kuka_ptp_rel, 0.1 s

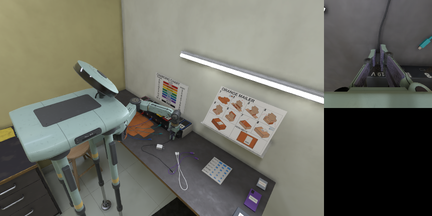R joints -37 92 91 106 -92 -89 -70, 697 -132 791, 0 0 -100, -3 100 0, 10. Torso joints 613. Base. Camera -204 -777 1808, 63 56 -55, 70 -71 8

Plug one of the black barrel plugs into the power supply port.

PTP_REL {A1 0.24, A2 -0.06, A3 -0.02, A4 -0.71, A5 0.04, A6 -0.06, A7 0.46}
GRIP(0.0)
